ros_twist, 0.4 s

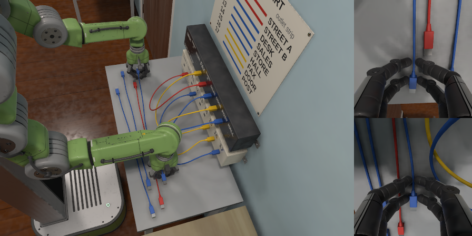R 388 -202 15, 0 0 -100, 100 -1 0, 2, tips 19 -8 147, 18 10 146, -18 15 146, -18 -15 146. L 406 271 15, 1 0 -100, -99 10 -1, 4, tips 19 11 146, 18 -10 147, -18 -13 147, -18 14 147. Base. Camera 254 -530 925, 23 49 -84, 95 -29 10

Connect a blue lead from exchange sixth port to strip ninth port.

right_twist: {linear: {x: 0.000, y: 0.000, z: 0.000}, angular: {x: 0.00, y: 0.00, z: 0.00}}
right_gripper: {position: 0.000}
right_thumb: {thumb_x: 0.000, thumb_y: 0.013, thumb_z: -0.001}
right_index: {index_x: 0.000, index_y: -0.011, index_z: 0.000}
right_middle: {middle_x: 0.000, middle_y: 0.000, middle_z: 0.000}
right_ring: {ring_x: 0.000, ring_y: 0.000, ring_z: 0.000}
left_twist: {linear: {x: 0.000, y: 0.000, z: 0.000}, angular: {x: 0.00, y: 0.00, z: 0.00}}
left_gripper: {position: 0.000}
left_thumb: {thumb_x: 0.000, thumb_y: -0.016, thumb_z: 0.001}
left_index: {index_x: 0.000, index_y: 0.015, index_z: 0.000}
left_middle: {middle_x: 0.000, middle_y: -0.006, middle_z: 0.000}
left_ring: {ring_x: 0.000, ring_y: 0.006, ring_z: 0.000}
cmd_vel: {linear: {x: 0.000, y: 0.000}, angular: {z: 0.000}}
